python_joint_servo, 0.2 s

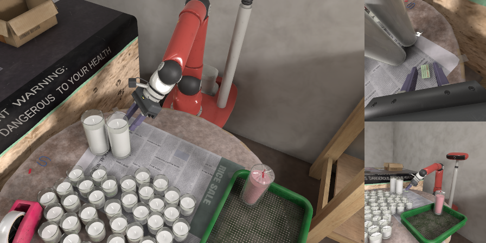R joints -16 -6 -6 112 -39 49 64, 519 -32 26, 53 -39 -76, -58 -81 1, 39. Torso joints 178. Camera 1047 357 754, -63 -24 -74, -43 90 7
arm.servo_j([-0.277, -0.098, -0.113, 1.948, -0.675, 0.863, 1.118])
arm.gripper.move(0.039)
torso.move(0.178)

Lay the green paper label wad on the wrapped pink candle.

arm.servo_j([-0.277, -0.100, -0.112, 1.950, -0.677, 0.858, 1.125])
